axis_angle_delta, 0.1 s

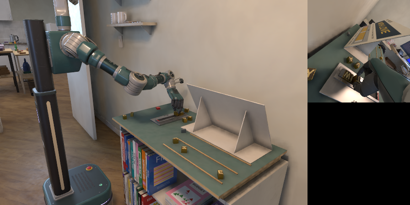R 559 -369 103, -9 -2 -100, -8 -100 3, 11, tips 15 30 124, 15 66 125, 7 45 63, -10 43 56, -22 42 51. Base. Camera -264 -1264 569, 55 77 -32, 81 -59 -1

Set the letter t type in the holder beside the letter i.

position: -0.1 -0.2 -0.7; rotation: 0.76 -0.64 0.12 0.5; gripper: 0.0; thumb: 0.1 1.0 -0.2; index: 0.1 -1.0 -0.3; middle: 0.0 -0.1 0.1; ring: 0.0 -0.1 0.0; little: 0.1 0.0 0.0
base: 0.0 0.0 0.0
